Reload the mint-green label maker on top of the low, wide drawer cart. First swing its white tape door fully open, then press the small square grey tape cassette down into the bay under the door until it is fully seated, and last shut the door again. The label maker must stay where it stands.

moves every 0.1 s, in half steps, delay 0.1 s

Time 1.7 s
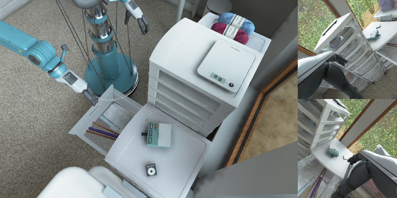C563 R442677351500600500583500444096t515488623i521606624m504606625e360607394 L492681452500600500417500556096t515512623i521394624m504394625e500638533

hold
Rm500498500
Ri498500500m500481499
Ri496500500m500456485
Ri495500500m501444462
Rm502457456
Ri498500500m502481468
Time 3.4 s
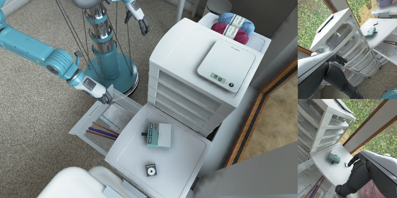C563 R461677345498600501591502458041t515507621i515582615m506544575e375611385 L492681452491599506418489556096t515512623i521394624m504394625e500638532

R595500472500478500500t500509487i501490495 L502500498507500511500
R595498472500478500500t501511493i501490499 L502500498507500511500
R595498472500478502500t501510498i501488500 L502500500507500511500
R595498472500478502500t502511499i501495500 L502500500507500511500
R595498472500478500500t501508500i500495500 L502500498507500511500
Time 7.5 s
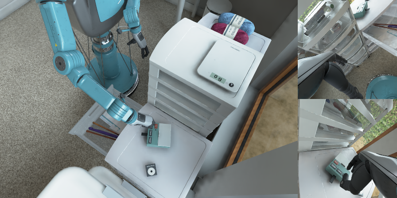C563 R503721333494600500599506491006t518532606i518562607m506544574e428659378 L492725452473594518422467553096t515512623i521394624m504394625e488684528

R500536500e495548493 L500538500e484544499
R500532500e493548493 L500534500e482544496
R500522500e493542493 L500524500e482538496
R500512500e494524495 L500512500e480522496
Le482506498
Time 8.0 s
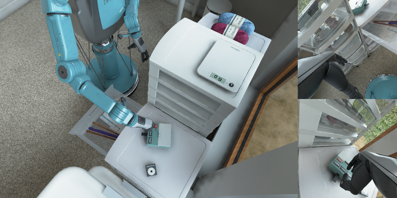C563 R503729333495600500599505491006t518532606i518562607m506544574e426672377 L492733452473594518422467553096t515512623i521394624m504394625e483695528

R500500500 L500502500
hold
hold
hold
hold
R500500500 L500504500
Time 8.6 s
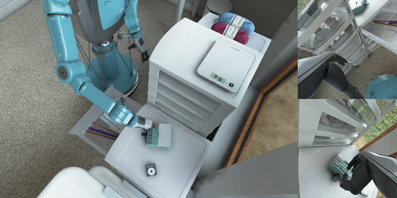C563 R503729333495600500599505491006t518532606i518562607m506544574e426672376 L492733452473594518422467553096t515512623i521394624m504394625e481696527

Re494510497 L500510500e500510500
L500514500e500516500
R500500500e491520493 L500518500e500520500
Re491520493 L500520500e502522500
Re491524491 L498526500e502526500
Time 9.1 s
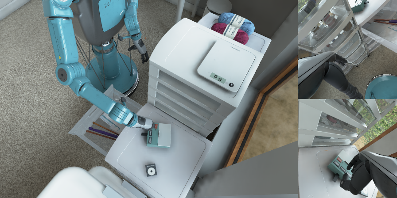C563 R503729333495600500599505491006t518532606i518562607m506544574e425675375 L492736452473594518422467553096t515512623i521394624m504394625e481699527

Re491526489 L500530500e502528500
Re491528487 L500534500e502532500
R500498500e489532487 L500536500e502536500
R500498500e491534485 L500538500e502540500
Re491534485 L500540500e504542500
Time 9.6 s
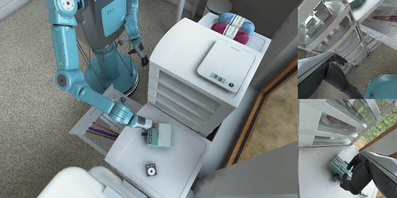C563 R503729333494600500599505491006t518532606i518562607m506544574e422682373 L492745452473594518422467553096t515512623i521394624m504394625e482707527

Re493534483 L500542500e504542500
Re493534483 L500544500e502542500
Re495534484 L500548502502500502500e502542500
Re495532484 L498554502504500504500e502542500
Re497532484 L496556504504500504500e502540498
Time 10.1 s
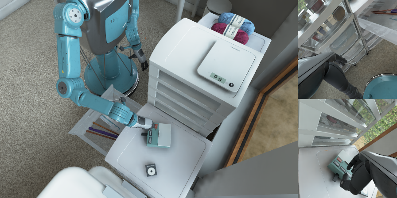C563 R503729333495600500599505491006t518532606i518562607m506544574e421691368 L491757452472594519422466553096t515512623i521394624m504394625e482718527

Re499532484 L494556503503500506500e502540500
Re500530482 L494554503503500506500e502540500
Re500530482 L496552504503500506500e502540498
Re500530482 L496550504504500504500e502540498
R500502500500498500500e502530482 L496546504504500504500e500540498
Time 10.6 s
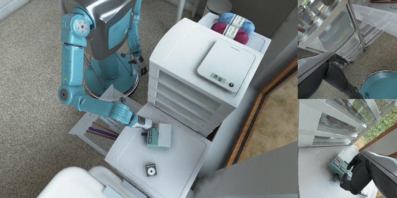C563 R503729333495600500599505491006t518532606i518562607m506544574e420700363 L490772453467592522424460551096t515512623i521394624m504394625e483729527

Re504530482 L494544501504500504500e500540498
Re504530482 L494540501504500504500e502540498
Re503526484 L496536504502500504500e502534498
R500500500e503520488 L498530504502500504500e500526500
Re503516492 L498526502e500520500
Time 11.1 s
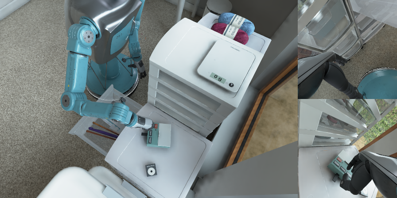C563 R503729333495600500600505492006t518532606i518562607m506544574e421707359 L488783454463590525426456550096t515512623i521394624m504394625e483739527

R500502500 L496522502502500502500e500516498
L496518502502500502500e502512500
R500502500 L498512502e502508500
hold
hold
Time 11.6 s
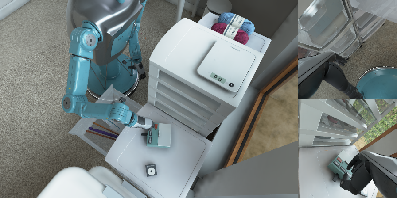C563 R503729333495600500600505492006t518532606i518562607m506544574e422710357 L488787454462589526426454550096t515512623i521394624m504394625e484743527

hold
R522512496
R547522490502500500500
R570526486
R576530485500502500500
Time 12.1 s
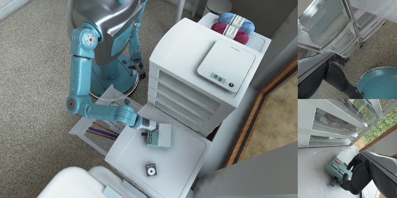C563 R509732332494600501600506492006t518532606i518562607m506544574e426711357 L488787454462589526426454550096t515512623i521394624m504394625e484743527

R572534486
R559536489
R535532493
R514528497
R502524498
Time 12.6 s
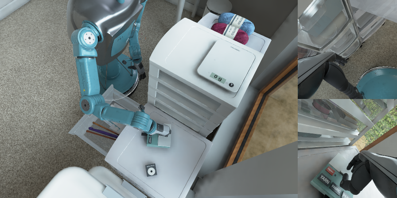C563 R524740329494600501599506491006t518532606i518562607m506544574e442713358 L488787454462589526426454550096t515512623i521394624m504394625e484743527

R500520500
R500512500
hold
R500502502
hold
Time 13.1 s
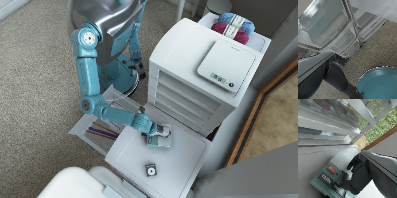C563 R524743329495600501599505491006t518532606i518562607m506544574e441714359 L488787454462589526426454550096t515512623i521394624m504394625e484743527

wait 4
R502500500
hold
hold
hold
R500502500
R498506500
R498508500
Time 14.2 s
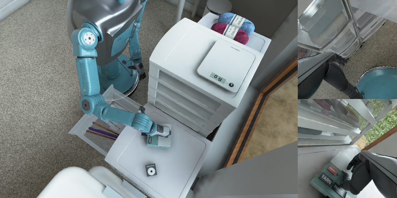C563 R524744329495600501599505491006t518532606i518562607m506544574e441714359 L488787454462589526426454550096t515512623i521394624m504394625e484743527

R498508500
R500510500
R500500500i500501501
hold
hold
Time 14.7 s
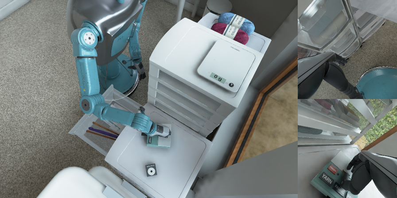C563 R524744329495600501599505491006t517532606i518562607m506544574e441715359 L488787454462589526426454550096t515512623i521394624m504394625e484743527

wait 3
Rt500504500i500497501
Rt500505500i500495500
hold
R498502500i501495500
Rt500497500i501495500
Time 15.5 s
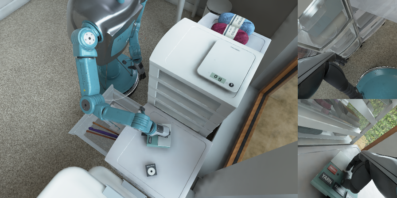C563 R524744329495600501599505491001t518535606i518558608m506544574e441715359 L488787454462589526426454550096t515512623i521394624m504394625e484743527

hold
Ri500495500
Rt500502499i500499499
Rt500505498i500498498m500500497
Rt501507497i501496497
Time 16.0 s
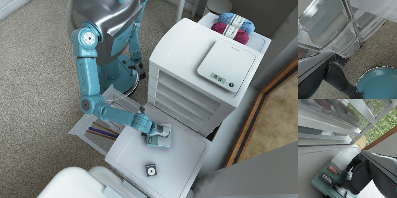C563 R524744329495600501599505491000t517534606i519553608m506544574e441715359 L488787454462589526426454550096t515512623i521394624m504394625e484743527

Ri501496498m500500497
Ri501495498m500500497
Rm500500497
R500496500t500504499m500500497
R500494500i501495497m500500497
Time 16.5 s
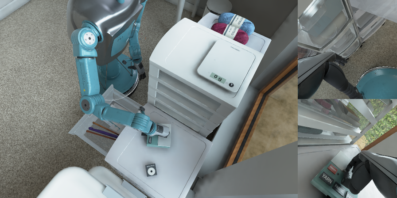C563 R524744329495600501599505491000t518537605i519553608m506544569e441715359 L488787454462589526426454550096t515512623i521394624m504394625e484743527

R502488500i501494497m500500497
R504484500t500505498m500500497
R506480501
R506480499m500500497
R510478499
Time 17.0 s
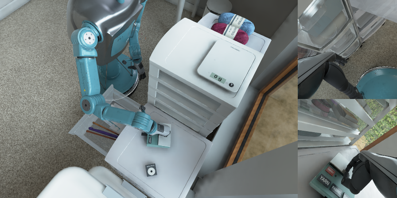C563 R525741329495600501599506491000t518537606i519553608m506544565e442713358 L488787454462589526426454550096t515512623i521394624m504394625e484743527

R512478499
R514478499
R512484499
R508492499
hold
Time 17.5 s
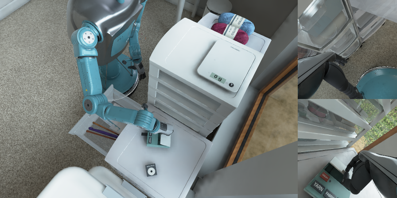C563 R527735329495600501599506491000t517536606i519553609m507544563e446711357 L488787454462589526426454550096t515512623i521394624m504394625e484743527

hold
Rt501505498m500501500
Rt500502499i500497498
Rt500499500i500501500m500499500
Rm500499500
Rt500498500i500502500
R500500500t500497500i500503500
Rt500495501i500505500
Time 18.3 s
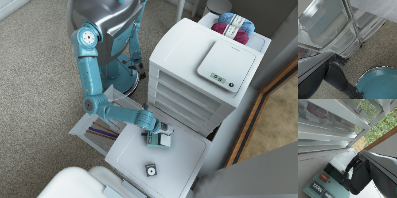C563 R528735329495600501599505491000t517535606i519554608m507544563e446711357 L488787454462589526426454550096t515512623i521394624m504394625e484743527

Rt500491501i499512499m500500505
Rt499487500i498516499m500500507
Rt497487501i497517499m500501508
Rt498491501m500500506
Rt499496500i499506500m500500504
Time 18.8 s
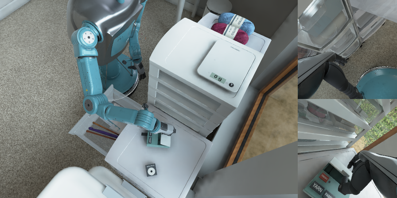C563 R528735329495600501599505491021t516521607i517570607m507544569e446711357 L488787454462589526426454550096t515512623i521394624m504394625e484743527

Rm500500503
Rt501500499
R502502500
hold
R502504500
R502508500500500496500
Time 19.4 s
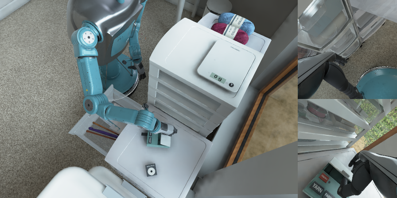C563 R528735329495600501599505491027t516518607i516576607m506544574e446711357 L488787454462589526426454550096t515512623i521394624m504394625e484743527

R500512500499500492500
R500514502499500490500
R502516502499500490500
R508516501499500490500
R516512499499500490500
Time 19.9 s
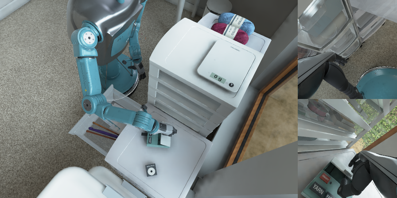C563 R529739329501600500600499491027t516518606i516576607m506544574e443714359 L488787454462589526426454550096t515512623i521394624m504394625e484743527

R526504498499500492500
R534494497499500494500
R541482496499500492500
R541472496499500486500
R538470497497500486500
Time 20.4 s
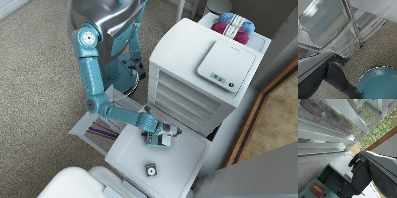C563 R536738328509600499599491491028t516517606i516576607m506544574e448714360 L488787454462589526426454550096t515512623i521394624m504394625e484743527

R536472497497500488500
R534482497499500492500
R526492496
R518498498
R512500499
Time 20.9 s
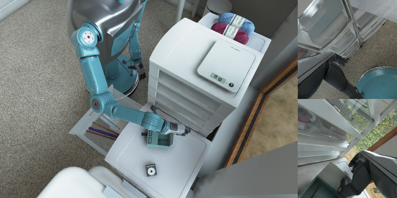C563 R546733328518598498598482491028t516517606i516576607m506544574e454713360 L488787454462589526426454550096t515512623i521394624m504394625e484743527

hold
R504500500
hold
Rt499501500
hold
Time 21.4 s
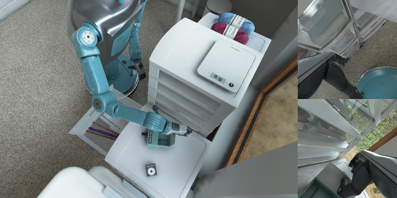C563 R547732327518598498598482491028t517517607i516576607m506544574e456712360 L488787454462589526426454550096t515512623i521394624m504394625e484743527

R496494502
R492484501t499501499
R490468501
R492450499
R485462487498498502500t501500500
